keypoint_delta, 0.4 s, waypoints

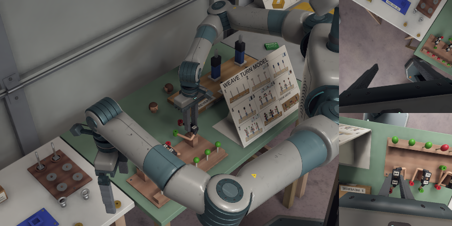R 25 1256 1390, 0 100 0, -73 0 -68, 26. L -186 977 841, 0 100 0, 17 0 99, 128. Base. Camera 1357, -3 65 76, 100 5 0

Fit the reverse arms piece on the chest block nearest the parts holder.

R501409535500499482499499520 L500500500500500500500500500
